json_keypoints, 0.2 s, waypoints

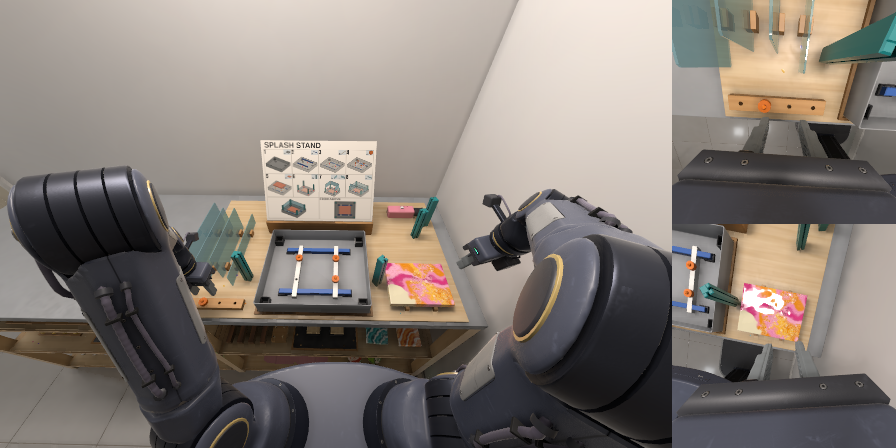R 361 -331 260, 25 6 -97, 26 -97 0, 32. L 357 387 115, 0 0 -100, -4 -100 0, 42. Base. Head 0 47. Camera 52 0 730, 68 0 -73, 0 -100 0
{"right": {"points": [330.6, -338.5, 376.2, 353.9, -305.7, 260.2, 367.3, -355.9, 260.3]}, "left": {"points": [356.9, 387.8, 235.1, 355.7, 356.2, 115.2, 358.2, 418.5, 115.0]}, "base": [0.0, 0.0, 0.000], "head": [-0.001, 0.820]}

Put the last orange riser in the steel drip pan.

{"right": {"points": [330.5, -338.6, 376.2, 354.0, -305.8, 260.2, 367.4, -356.0, 260.4]}, "left": {"points": [359.0, 420.3, 230.3, 358.2, 388.7, 110.4, 359.7, 451.0, 110.2]}, "base": [-0.1, 0.0, 0.000]}
